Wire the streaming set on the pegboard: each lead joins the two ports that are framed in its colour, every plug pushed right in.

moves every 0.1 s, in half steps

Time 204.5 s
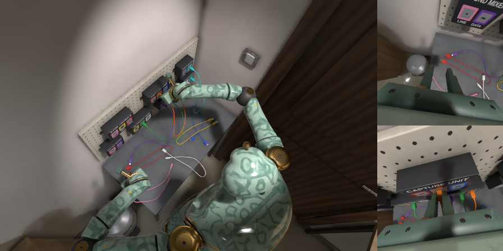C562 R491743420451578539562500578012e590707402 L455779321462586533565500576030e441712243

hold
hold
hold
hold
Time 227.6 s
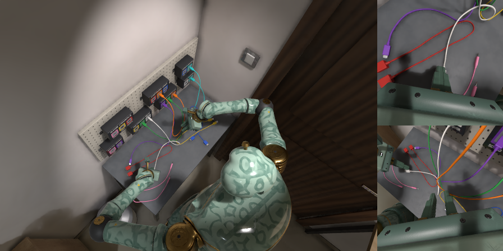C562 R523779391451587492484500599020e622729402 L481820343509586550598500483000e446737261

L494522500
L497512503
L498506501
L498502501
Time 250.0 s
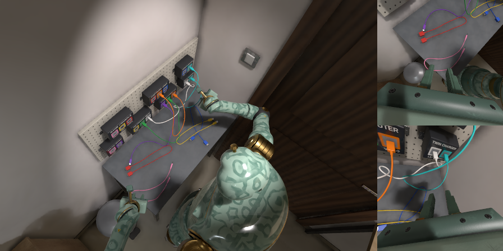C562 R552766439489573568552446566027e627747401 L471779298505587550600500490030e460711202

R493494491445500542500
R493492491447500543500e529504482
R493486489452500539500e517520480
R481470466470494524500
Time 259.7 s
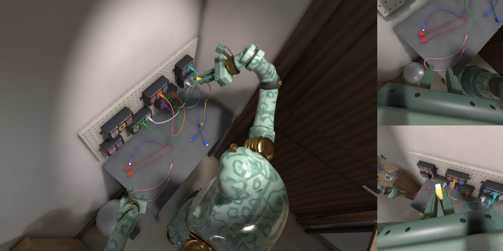C562 R530673397426567506508500600014e615692412 L471779298505587550600500490030e460711202

R483370553503510534500
R486368552505502535500
R490370552505500535500
R495378548503500530500
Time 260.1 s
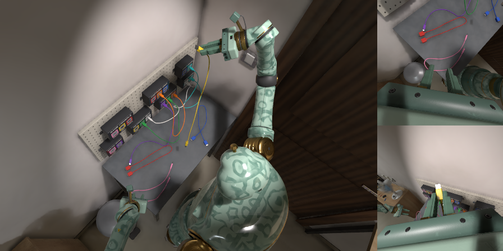C562 R528645409412547508510501600014e608685411 L471779298505587550600500490030e460711202

R498386543504500525500
R499406534503500518500
R501426526503500511500
R503458515
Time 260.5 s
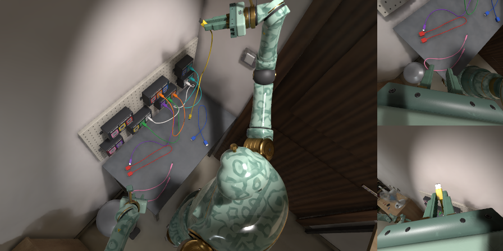C562 R528626415407537508509500600014e600675408 L471779298505587550600500490030e460711202

R501486505501502503500
hold
hold
hold
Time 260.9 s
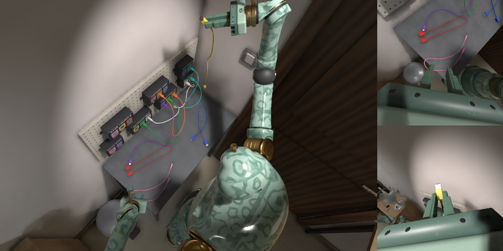C562 R528625416407536509510500599014e600674407 L471779298505587550600500490030e460711202

hold
hold
hold
hold
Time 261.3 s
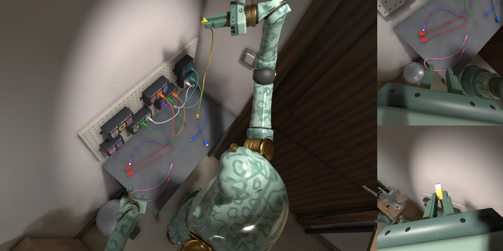C562 R528625416407536509510500600014e600674407 L471779298505587550600500490030e460711202

hold
hold
hold
hold
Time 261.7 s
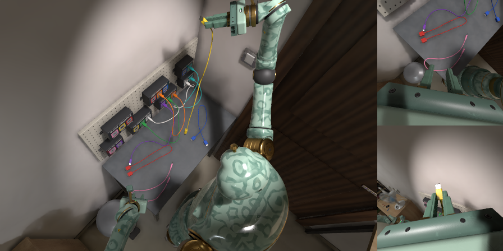C562 R528625416407536509510500600014e600674407 L471779298505587550600500490030e460711202

hold
hold
hold
hold
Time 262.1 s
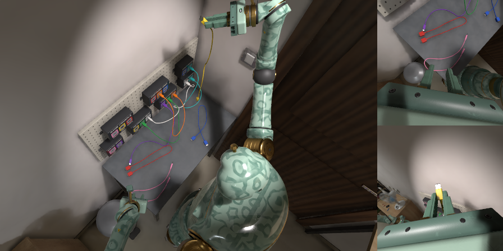C562 R528625416407536509510500600014e600674407 L471779298505587550600500490030e460711202

hold
hold
hold
hold
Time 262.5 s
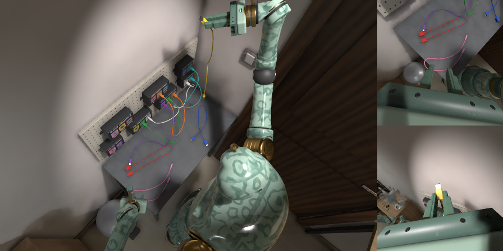C562 R528625416407536509510500600014e600674407 L471779298505587550600500490030e460711202

hold
hold
hold
hold
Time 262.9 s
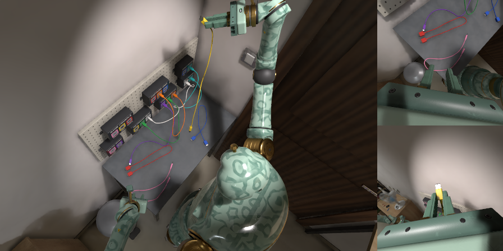C562 R528625416407536509510500600014e600674407 L471779298505587550600500490030e460711202

hold
hold
hold
hold
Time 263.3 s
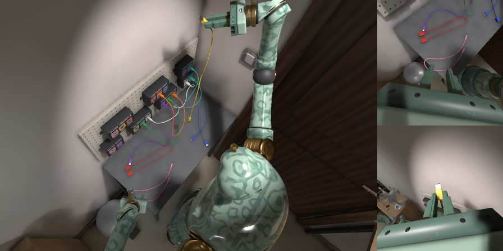C562 R528625416407536509510500600014e600674407 L471779298505587550600500490030e460711202

hold
hold
hold
hold
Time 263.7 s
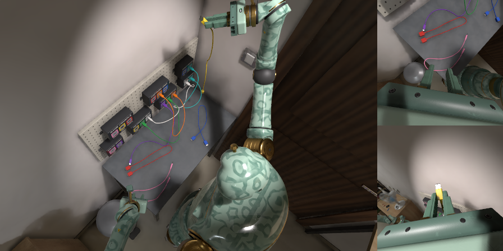C562 R528625416407536509510500600014e600674407 L471779298505587550600500490030e460711202

hold
R492520458501492498500
R483542418500482496500
R479554397500478493500
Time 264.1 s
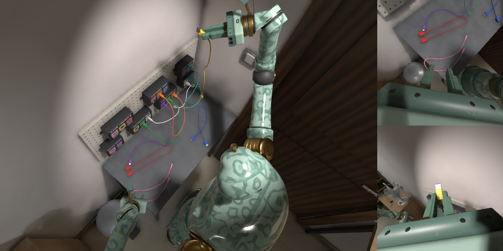C562 R526631404407538502502500600014e601677409 L471779298505587550600500490030e460711202

R479558390499476490500
R478560387501476487500
R478564387502476485500
R474572394502474485500
